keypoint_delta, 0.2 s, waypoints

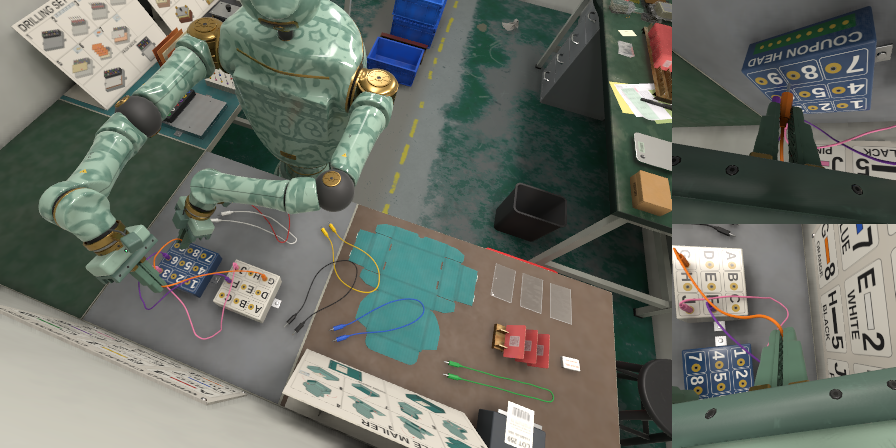R -334 656 177, 39 83 -41, -23 -34 -91, 2. L -360 777 328, -51 79 -35, 56 0 -83, 11. Base. Camera 875, 5 89 45, 100 -6 0

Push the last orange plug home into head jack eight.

R500500500499498496501501505 L500500500494499509506499491 B500500500
